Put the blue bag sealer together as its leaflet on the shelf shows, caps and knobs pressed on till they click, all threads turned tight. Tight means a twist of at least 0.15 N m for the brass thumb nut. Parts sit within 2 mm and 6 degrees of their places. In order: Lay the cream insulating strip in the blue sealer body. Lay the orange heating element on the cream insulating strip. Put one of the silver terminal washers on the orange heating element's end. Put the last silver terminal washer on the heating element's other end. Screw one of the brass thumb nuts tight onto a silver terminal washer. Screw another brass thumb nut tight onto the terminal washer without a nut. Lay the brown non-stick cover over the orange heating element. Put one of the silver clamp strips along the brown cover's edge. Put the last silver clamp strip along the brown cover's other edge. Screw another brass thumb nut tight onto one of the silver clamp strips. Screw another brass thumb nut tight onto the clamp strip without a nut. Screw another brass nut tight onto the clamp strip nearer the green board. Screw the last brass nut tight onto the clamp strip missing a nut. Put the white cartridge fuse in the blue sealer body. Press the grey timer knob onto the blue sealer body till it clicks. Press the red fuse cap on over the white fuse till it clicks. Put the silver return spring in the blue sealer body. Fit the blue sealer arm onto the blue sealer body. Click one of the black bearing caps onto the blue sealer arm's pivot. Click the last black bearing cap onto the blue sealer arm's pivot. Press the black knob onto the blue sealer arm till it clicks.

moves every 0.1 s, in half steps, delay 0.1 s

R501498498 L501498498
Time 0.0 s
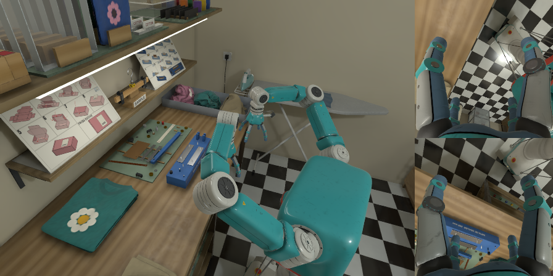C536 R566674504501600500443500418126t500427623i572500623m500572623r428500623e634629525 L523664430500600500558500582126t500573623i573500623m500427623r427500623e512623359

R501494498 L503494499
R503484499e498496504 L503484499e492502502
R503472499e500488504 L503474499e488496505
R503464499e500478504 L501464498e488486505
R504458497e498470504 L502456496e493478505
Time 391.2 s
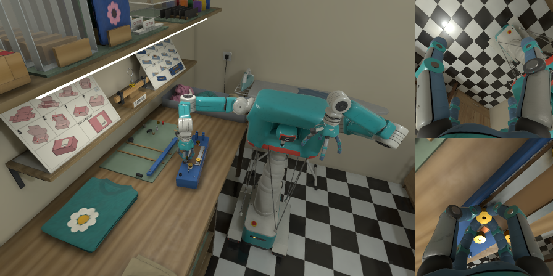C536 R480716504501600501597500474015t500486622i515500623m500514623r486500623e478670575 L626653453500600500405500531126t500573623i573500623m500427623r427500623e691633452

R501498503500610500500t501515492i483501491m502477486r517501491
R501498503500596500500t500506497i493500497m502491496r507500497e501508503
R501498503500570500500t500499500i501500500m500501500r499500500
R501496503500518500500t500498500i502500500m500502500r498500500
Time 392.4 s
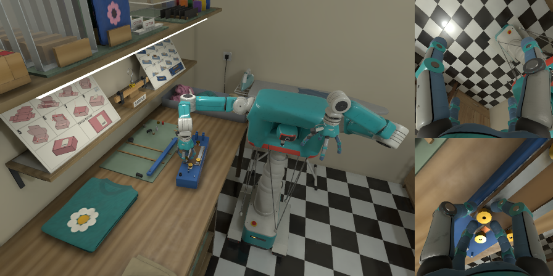C536 R480715504501600501600500493033t500477623i523500623m500523623r477500623e478670575 L626653453500600500405500531126t500573623i573500623m500427623r427500623e691633452

R500496500500390500500
R502496501500390500500e500506500
R501498503500390500500
R501498503500390500500
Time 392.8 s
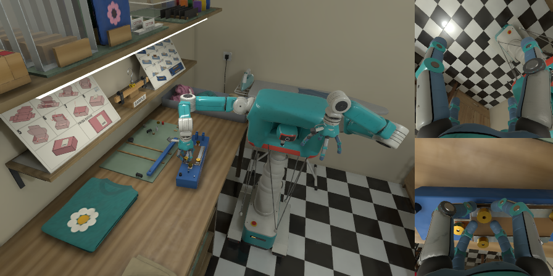C536 R480715504500600502572499570034t500476623i523500623m500523623r476500623e478670575 L626653453500600500405500531126t500573623i573500623m500427623r427500623e691633452

R499496502500390500500
R500498500500392500500
R500498500500392500500
R501498503500390500500
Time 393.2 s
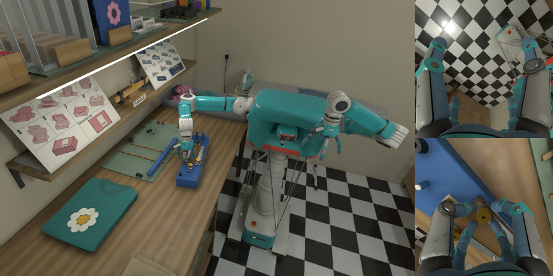C536 R480715504499600501497499600034t500476623i523500623m500523623r476500623e478670575 L626653453500600500405500531126t500573623i573500623m500427623r427500623e691633452

R501496503500390500500
R501496503500390500500e501506503
R500498500500390500500
R500498500500390500500
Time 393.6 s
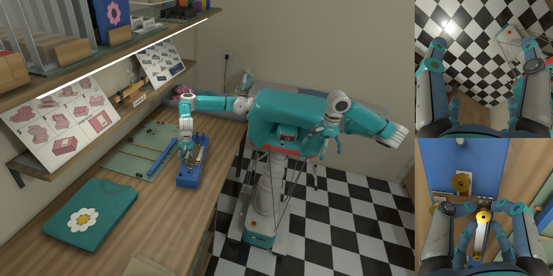C536 R480715504499600500424499565034t500476623i523500623m500523623r476500623e478670576 L626653453500600500405500531126t500573623i573500623m500427623r427500623e691633452

R502498501501390498500
R501498503501390498500
R499498502500390500500
R499498502500390500500
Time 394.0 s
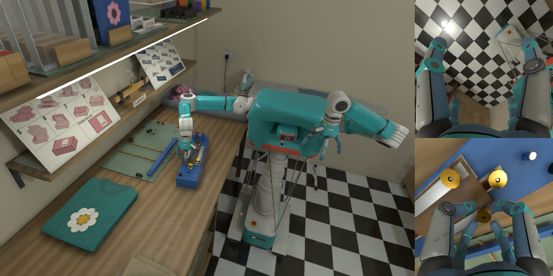C536 R480715504500600500401500488034t500476623i523500623m500523623r476500623e478669576 L626653453500600500405500531126t500573623i573500623m500427623r427500623e691632452

R502496501500392500500
R502496501500392500500
R499496502500392500500t500503500i497500500m500496500r504500500e500508500
R499498502500408500500t500504500i495500500m500495500r505500500
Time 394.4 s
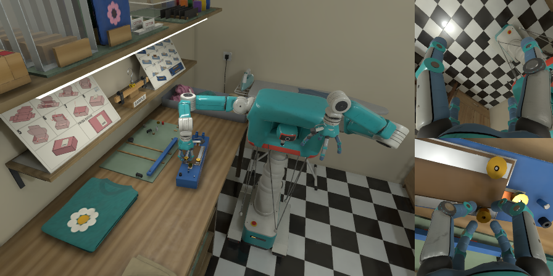C536 R480715504500600500442500419034t500476623i523500623m500523623r476500623e478669576 L626653453500600500405500531126t500573623i573500623m500427623r427500623e691632452

R502498501501430498500t500504500m500495500r505500500
R502496501501460498500t500504500i495500500m500495500r505500500
R502498501500486500500t500504500i495500500m500495500r505500500
Rt500504500i495500500m500495500r505500500
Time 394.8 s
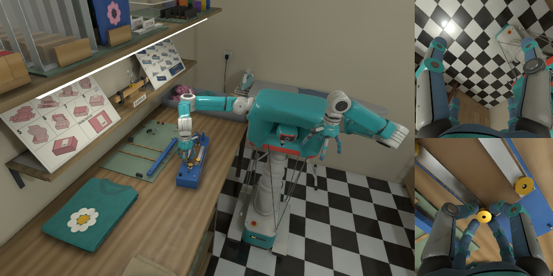C536 R480715504501600500491501400024t500481623i519500623m500518623r481500623e478670576 L626653453500600500405500531126t500573623i573500623m500427623r427500623e691633452

Rt500504500i495500500m500494500r506500500
R499498502500502500500t500502499i495500498m500495498r505500498
R499498502500524500500t500508496i486500493m500485492r515500492
R499498502499550502500t500514491i478500486m500477485r522500485
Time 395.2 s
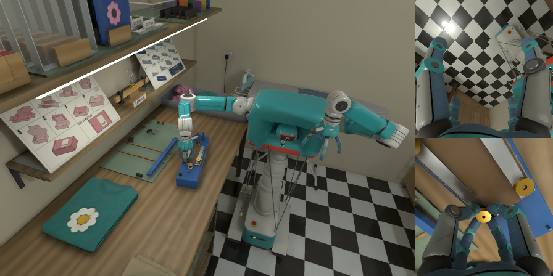C536 R480715504501600500492500400019t500483623i516500624m500516624r484500624e478670576 L626653453500600500405500531126t500573623i573500623m500427623r427500623e691633452

R501498503499578502500t500516490i476500484m500476484r524500484
R501496503500598500500t500515491i477500485m500477485r523500485
R499496502500606500500t500514492r522500486
R499496502500610500500
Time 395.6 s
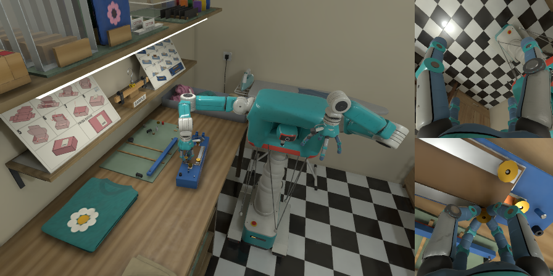C536 R480716504500600500441500419016t500485622i515500622m500514623r486500623e478669576 L626653453500600500405500531126t500573623i573500623m500427623r427500623e691633452

R501496503500610500500m500478486
R499496502500610500500
R500496500499610502500
R500496500499610502500e500506500
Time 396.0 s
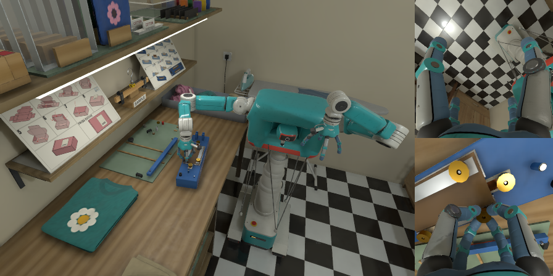C536 R480716504500600500401500489016t500485622i515500622m500514623r486500623e478669576 L626653453500600500405500531126t500573623i573500623m500427623r427500623e691633452

R500496500500610500500
R500496500500610500500
R500496500499610502500
R500496500499610502500
